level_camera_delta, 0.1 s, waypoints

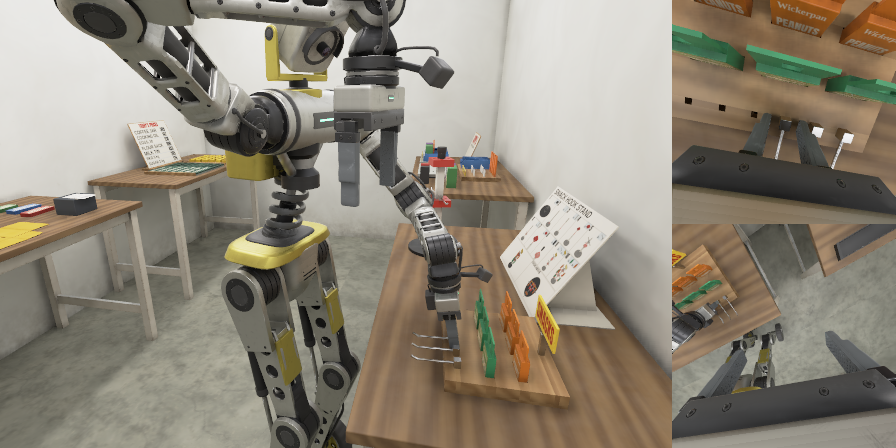R 43 111 500, 0 100 0, -46 0 -89, 110. L 255 513 760, 20 98 -5, -22 -1 -97, 36. Base. Camera 1277, 0 31 95, 100 1 0

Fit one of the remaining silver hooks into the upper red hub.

R500499500 L500500500500501500464 B500500500
